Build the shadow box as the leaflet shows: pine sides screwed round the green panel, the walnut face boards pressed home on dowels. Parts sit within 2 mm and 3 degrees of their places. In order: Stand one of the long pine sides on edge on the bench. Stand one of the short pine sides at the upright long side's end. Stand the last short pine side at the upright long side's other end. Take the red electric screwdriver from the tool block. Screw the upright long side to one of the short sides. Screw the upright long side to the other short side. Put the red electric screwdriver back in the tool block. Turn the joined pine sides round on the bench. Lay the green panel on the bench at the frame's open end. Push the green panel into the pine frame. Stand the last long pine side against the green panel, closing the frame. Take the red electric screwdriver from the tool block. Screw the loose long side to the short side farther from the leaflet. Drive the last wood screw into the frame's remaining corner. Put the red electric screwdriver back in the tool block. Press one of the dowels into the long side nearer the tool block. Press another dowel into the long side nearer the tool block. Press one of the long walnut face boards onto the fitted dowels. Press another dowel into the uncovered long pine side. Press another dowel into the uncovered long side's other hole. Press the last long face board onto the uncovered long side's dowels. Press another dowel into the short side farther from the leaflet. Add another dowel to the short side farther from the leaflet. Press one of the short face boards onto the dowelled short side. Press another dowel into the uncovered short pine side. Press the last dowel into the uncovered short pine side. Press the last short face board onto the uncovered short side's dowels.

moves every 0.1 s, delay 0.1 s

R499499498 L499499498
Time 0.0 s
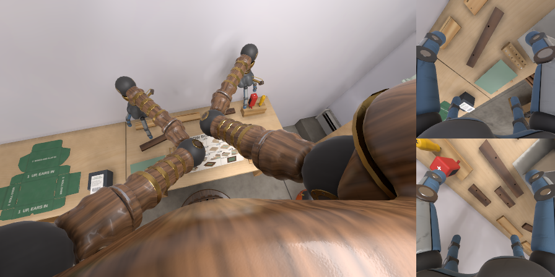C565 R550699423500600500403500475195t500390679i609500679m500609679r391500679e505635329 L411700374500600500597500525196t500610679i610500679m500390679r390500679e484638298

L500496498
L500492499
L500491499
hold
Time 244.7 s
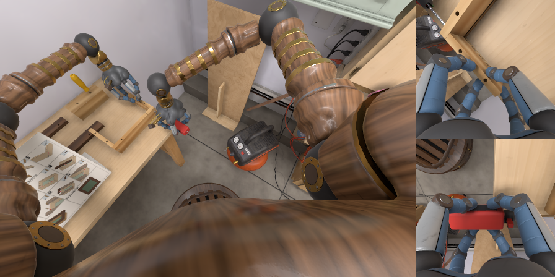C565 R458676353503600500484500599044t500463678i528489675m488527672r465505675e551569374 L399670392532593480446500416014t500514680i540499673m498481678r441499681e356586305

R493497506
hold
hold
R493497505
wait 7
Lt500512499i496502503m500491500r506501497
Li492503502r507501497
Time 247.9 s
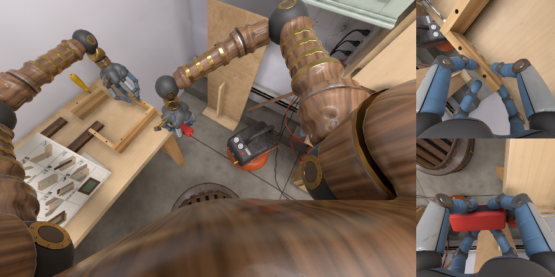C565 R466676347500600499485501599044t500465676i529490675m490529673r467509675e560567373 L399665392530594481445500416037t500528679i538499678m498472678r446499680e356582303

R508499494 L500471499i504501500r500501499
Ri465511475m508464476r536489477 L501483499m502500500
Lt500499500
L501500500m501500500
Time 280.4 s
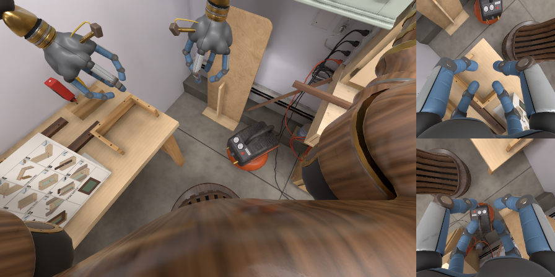C565 R496604364479597492542516589055t500463679i538500679m500538679r462500679e613524350 L420602349536593509580474446050t500535679i535500679m500465678r465500679e334577269

B492516513
B489522518
B486528523
B482533528
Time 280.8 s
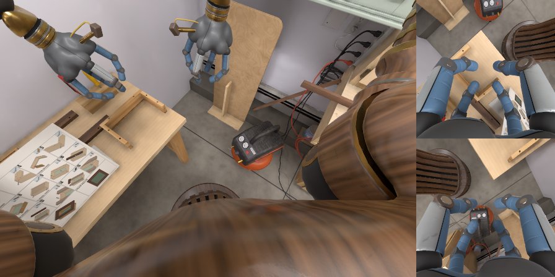C565 R495604364478597492542517589055t500463679i538500679m500538679r462500679e614524350 L420602349536593509580474447050t500535679i535500679m500465678r465500679e335577271

B479538533
B477543537
B475547540
B472551543
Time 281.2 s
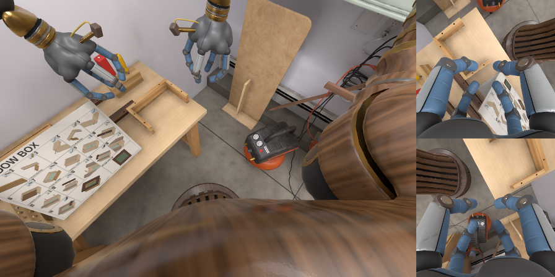C565 R495604364479597492542517589055t500463679i538500679m500538679r462500679e612524350 L420602349536593509580474447050t500535679i535500679m500465678r465500679e333577268

B470554547
B468557550
B467559551
B466561552
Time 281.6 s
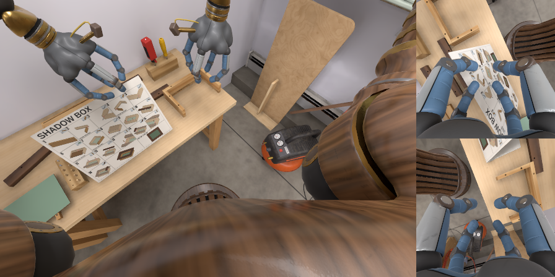C565 R496604364479597492542517589055t500463679i538500679m500538679r462500679e613524350 L420602349536593509580474447050t500535679i535500679m500465678r465500679e334577268

B466562553
B465562554
B465561553
B466561552
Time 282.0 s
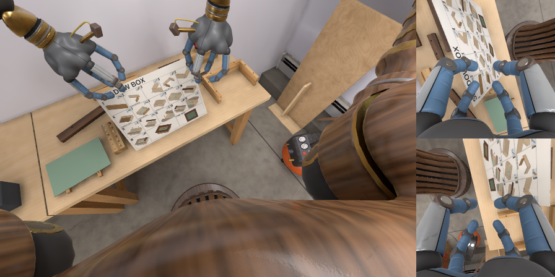C565 R496604364479597492542516589055t500463679i538500679m500538679r462500679e613524350 L420603349536593509580474447050t500535679i535500679m500465678r465500679e334577268

B468559551
B469557549
B470554547
B472551544
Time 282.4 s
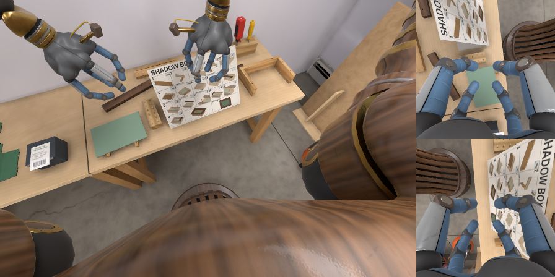C565 R496604364479597492542516589055t500463679i538500679m500538679r462500679e613524350 L420603349536593509580474447050t500535679i535500679m500465678r465500679e334577269

B474547540
B477542536
B480538533
B483533528
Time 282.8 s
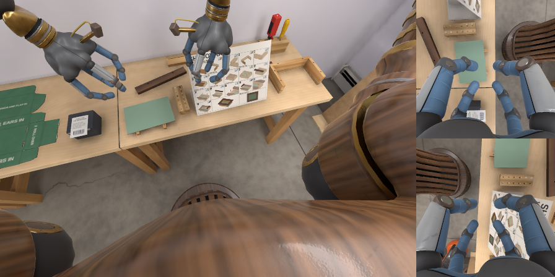C565 R496604365479597492542516589055t500463679i538500679m500538679r462500679e613524351 L421602349536593509580474446050t500535679i535500679m500465678r465500679e335577270

R502500500 B486527523
B489521518
B492515513
B495509507
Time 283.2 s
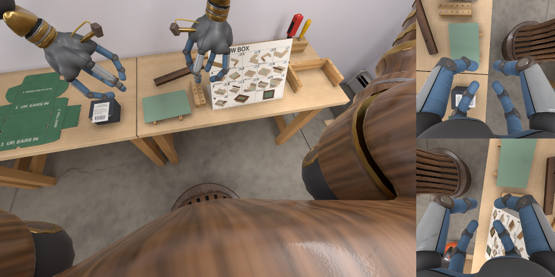C565 R496604365479597492542516589055t500463679i538500679m500538679r462500679e614524351 L421602350536593509580474447050t500535679i535500679m500465678r465500679e335577270

hold
hold
R495509507500501500500 L501510508
R486518514500502500500 L498521517
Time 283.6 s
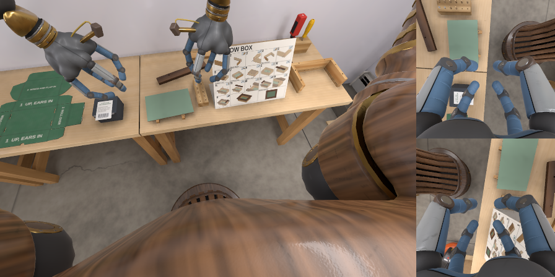C565 R494605366479597492543516589055t500463679i538500679m500538679r462500679e611525352 L420604351536593509580474447050t500535679i535500679m500465678r465500679e334578270

R478527520500503500500 L496531524
R475532523501503500500 L496537526
R476535523501503501500 L497540524e508519509
R480537520501503501500 L498541521501499500500e508518507
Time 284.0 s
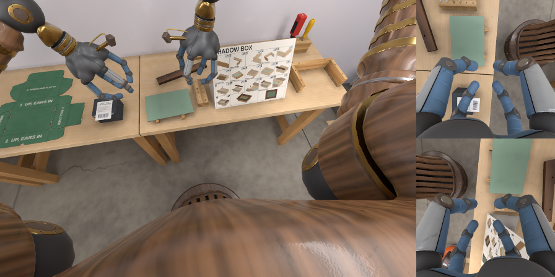C565 R485619376479597493546517587055t500463679i538500679m500538679r462500679e601533360 L419620362536593508580473446050t500535679i535500679m500465678r465500679e338586274

R484539517 L499541517
R487539514501502501500 L499541514
R489540511501502501500 L499541510
R492540508501502500500 L499540507e507519501
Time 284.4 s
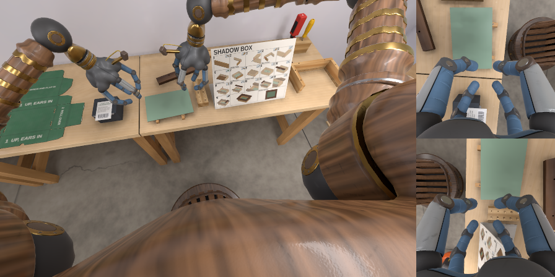C565 R478635382478597493548517586055t500463679i538500679m500538679r462500679e594541365 L418637368537593508580473447050t500535679i535500679m500465678r465500679e340594275

R495540504 L500539504e506517499
R498539502 L500539502e507519498
R499539501 L500538500e508520497
R500538500 L501537499e508519497
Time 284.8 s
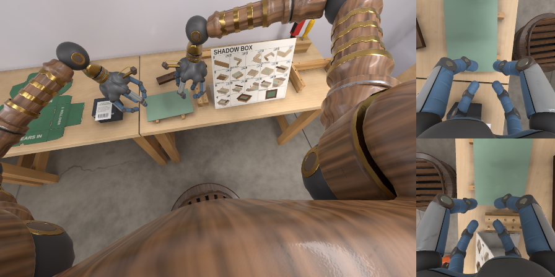C565 R476655384478597494550517585055t500463679i538500679m500538679r462500679e589554368 L418657370537593509580473447050t500535679i535500679m500465678r465500679e344605272

R501531499 L501531499
R502523499 L500524499
R501512499 L501513498
hold
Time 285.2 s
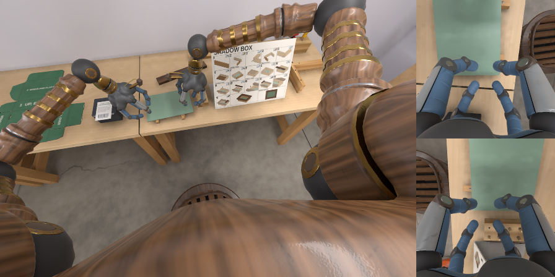C565 R476666384478597494550517585055t500463679i538500679m500538679r462500679e587560369 L418668370536593509581473447050t500535679i535500679m500465678r465500679e346611270

R501499499
hold
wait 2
L500499499
R500499499
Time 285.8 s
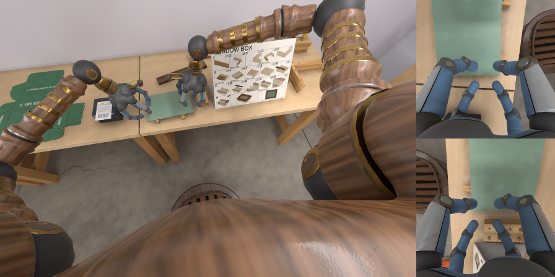C565 R476666385478597494550516585055t500463679i538500679m500538679r462500679e587560369 L418668370536593509581474447050t500535679i535500679m500465678r465500679e346610270

hold
hold
hold
R501505499 L501504499
R501512499 L502510499
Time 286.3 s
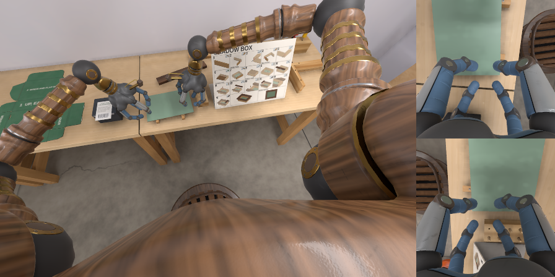C565 R476666385478597494550516585055t500463679i538500679m500538679r462500679e587561369 L418668370536593509581474447050t500535679i535500679m500465678r465500679e346611270

R500517499 L502514499
R500519499 L502516499
R500517498 L502513500e503503503
R500512498 L502508500
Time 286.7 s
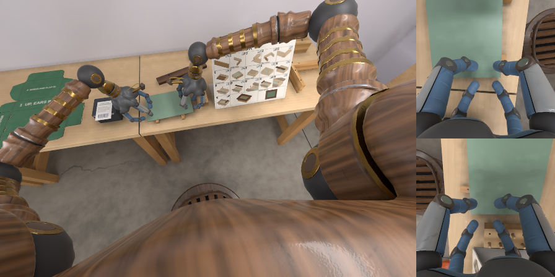C565 R476674384478597494550516585055t500463679i538500679m500538679r462500679e586566369 L418675370536593509581473447050t500535679i535500679m500465678r465500679e347614270

R499508499 L503504499
R499506498 L504503499
R498505498m498503501 L505501501
R497502499 L505500501
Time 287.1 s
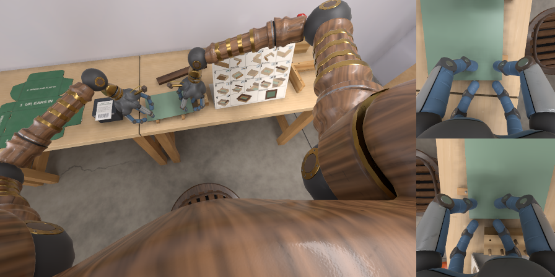C565 R475677384478597494549516585054t500463679i538500679m501536678r462500679e584567370 L419677370536593509581474447050t500535679i535500679m500465678r465500679e348614270

R497500498 L506499501m500500501
R496500497m500502501 L507499500m501500501
R495500498 L507500500500500500500
R495500498500500501500r502498500 L507501500m504502500r503503500
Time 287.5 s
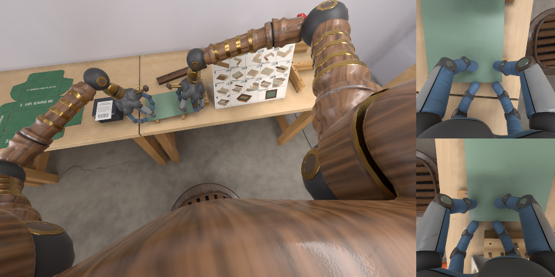C565 R474677384479598495550516585057t500463679i538500679m498539679r460502679e583567370 L420676371535593509581474447052t500535679i535500679m497463679r463498679e348614272

Rm503499501r503497500 L506501500r504504500
Rr504496499 Lm505503499
Rm505498500r505495499 Lm506504499r505505499
Rm506497500r506494499 Lm507504499r506506499
Rm506497499 Lm507505499
R497500498m507497499r506494499 L506500500m507505499r507506499
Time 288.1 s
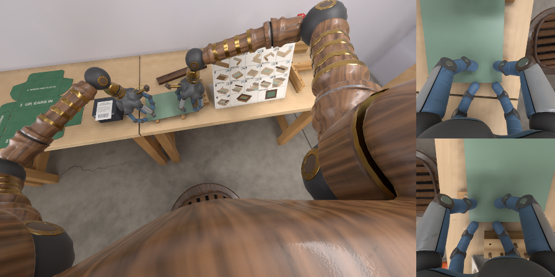C565 R473677384479598495550515585057t500463679i538500679m497540679r460502680e582567370 L421676371535593509581475448052t500535679i535500679m498463679r463497680e348614272

R497498498m507496499r507493498 L506498500m507505498r507507498
R497495498 L506496500m508506498
R497492498m507496499r507493498 L506493500r507508497
R496488497m508495499r508492498 L506488500m508507498
R496485497m508494498 L506485499r507509498
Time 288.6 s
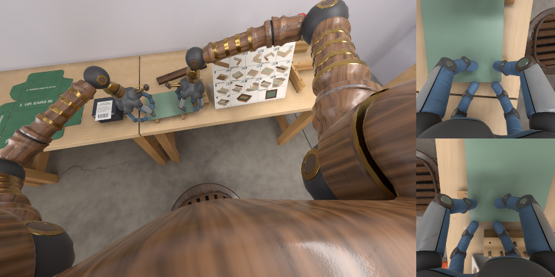C565 R474676384479598495550515585058t500463679i538500679m498540680r460502680e583566370 L421675371535593509581474448052t500535679i535500679m499463680r464498679e348613272

R496485497r508491497 L506486499m507507497
R495488497m509493498r508491497 L506490500m507507497r506509498
R495492497r509491497 L506494500m507507497
Rm509492497r509490497 Lr506509497
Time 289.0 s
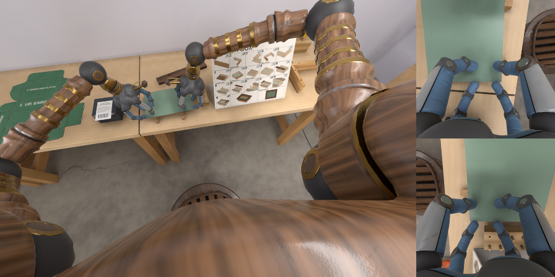C565 R474671384479598495550515585058t500463679i538500679m498540680r461502680e584563370 L421669371535593509581475448051t500535679i535500679m500464679r465499679e347611273

Lm507508497
R495498497m509491496r509489496
R495497497 L507499499r507509498
R495494494499500504500m509491496 L507496496
R496490492499500507500r509490496 L507492493
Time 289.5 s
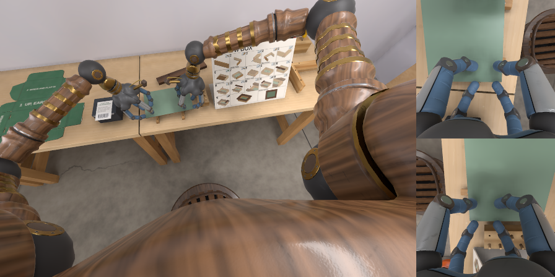C565 R474670384479598495550515585057t500463679i538500679m499539679r461501679e584562370 L420669371534593509581475448051t500535679i535500679m499464679r465499679e347611273

R496486488499500508500m510491497 L507488490m508508497r507510497e497496498
R496484485498500508500r510489496 L507486488
R498483481498499508500 L508486483
R500485476498499508500 L511488478
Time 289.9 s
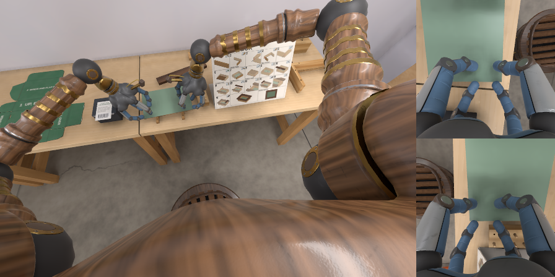C565 R474665380471595493549521585056t500463679i538500679m500538679r462500679e591562368 L420664366534594509582475448051t500535679i535500679m500465679r465499679e345609270

R503489471498499508500m509491497 L514492472500500498500
R505494467498499507500r509490497 L517497468m508509496e497507482
R507496466498499507500 L518499467500499498500r507510497e497508480
R507497465497498507500 L519499466e499510480
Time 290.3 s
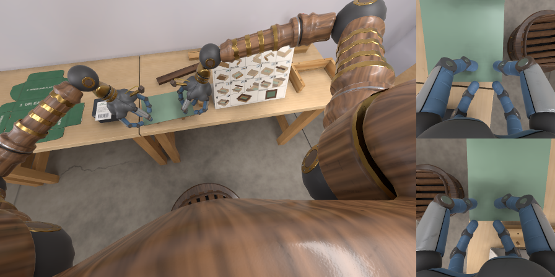C565 R479661366463592491546527585055t500463679i538500679m500538679r462499679e603563363 L424661352534594509582475449051t500535679i535500679m500465679r465500679e342610260

R508498465 L521500466500500497500r508510498e501511481
R510499466r509491497 L523501467500499497500m509509497e502511483
R514499469499498503500 L527501470
R519498473 L533500473500499497500
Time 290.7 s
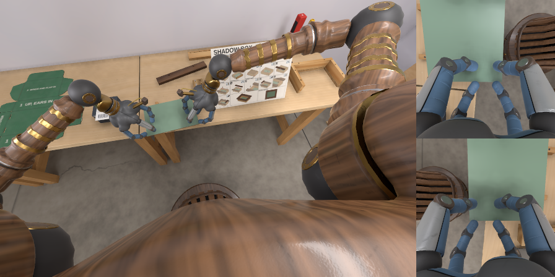C565 R486661354461591489543529585055t500463679i538500679m500537679r462500679e612563358 L431662338535593510583474450051t500535679i535500679m499465679r465500679e342614252

R526498479499498502500m508492497 L539500479
R530499485499498501500 L543500486500499498500
R532499492498498501500 L546500492500499498500r508510497
R532499497498498502500 L546501497500499497500e516513527
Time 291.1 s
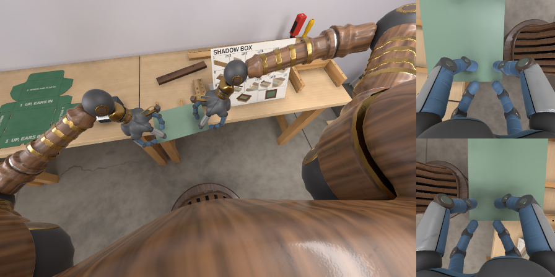C565 R500661348462591488541529586055t500463679i538500679m500537679r462499679e624560350 L446662332535593510584474452050t500535679i535500679m499465679r465500679e346619257

R527499498499498502500m508493497 L540501499r509510496
R519499497 L532500499501499497500m510509496
R507499496r509492497 L520499499
hold
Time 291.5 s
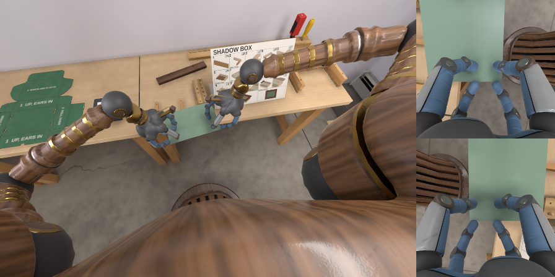C565 R511662349462591487540529587055t500463679i538500679m500538679r462500679e632558343 L457662331535593510584473454050t500535679i535500679m500465679r465500679e349622264

hold
L506500500
hold
R494498496499500502500
Rr508491498 B499497500
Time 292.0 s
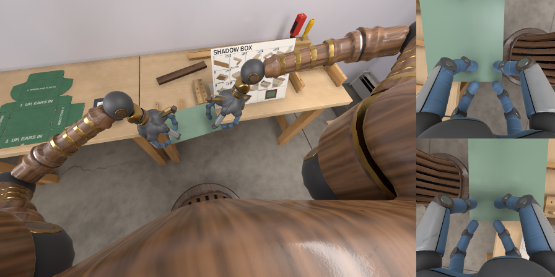C565 R511662349462592487540529587056t500463679i538500679m500538679r462500679e633557342 L457662331536593510584473454050t500535679i535500679m500465679r465500679e350622265

B499491499
Rm508491497 B498484498
B498476496
B497470495
